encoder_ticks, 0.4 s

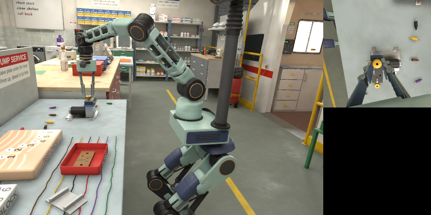R joints -11 40 -54 82 -148 -75 -146, 529 -217 141, -1 -1 -100, 98 18 -1, 28. Torso joints 225. Base. Camera 397 1007 455, -21 -93 -31, -98 21 5
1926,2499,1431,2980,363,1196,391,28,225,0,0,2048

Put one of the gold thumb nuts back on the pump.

1921,2494,1430,2988,362,1201,391,24,225,0,0,2048
